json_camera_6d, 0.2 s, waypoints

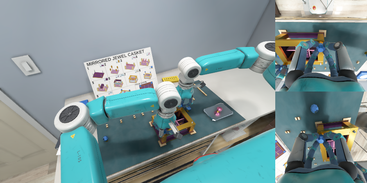R 221 65 632, 9 73 68, -55 61 -58, 19, tips 0 -17 122, 16 0 122, 0 16 122, -16 0 123. L 112 169 537, 9 73 68, -43 64 -63, 19, tips 0 15 123, 17 0 122, 0 -17 123, -15 0 123. Base. Camera 611, -9 -72 -68
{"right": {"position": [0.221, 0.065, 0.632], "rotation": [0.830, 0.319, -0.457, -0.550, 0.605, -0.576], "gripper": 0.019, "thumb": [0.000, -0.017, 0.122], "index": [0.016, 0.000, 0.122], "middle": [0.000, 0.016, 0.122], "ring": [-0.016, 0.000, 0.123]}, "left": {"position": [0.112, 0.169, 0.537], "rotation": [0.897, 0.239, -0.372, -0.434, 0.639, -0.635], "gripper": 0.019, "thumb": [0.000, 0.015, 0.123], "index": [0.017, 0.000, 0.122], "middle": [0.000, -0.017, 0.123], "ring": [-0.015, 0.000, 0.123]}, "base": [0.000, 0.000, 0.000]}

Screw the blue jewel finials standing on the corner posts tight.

{"right": {"position": [0.221, 0.064, 0.633], "rotation": [0.828, 0.322, -0.459, -0.553, 0.604, -0.574], "gripper": 0.005, "thumb": [0.000, -0.011, 0.119], "index": [0.007, 0.001, 0.118], "middle": [0.001, 0.007, 0.118], "ring": [-0.005, 0.001, 0.118]}, "left": {"position": [0.112, 0.169, 0.537], "rotation": [0.897, 0.238, -0.373, -0.434, 0.639, -0.635], "gripper": 0.004, "thumb": [0.000, 0.009, 0.120], "index": [0.008, 0.000, 0.118], "middle": [0.000, -0.007, 0.119], "ring": [-0.005, 0.000, 0.119]}, "base": [0.000, 0.000, 0.000]}
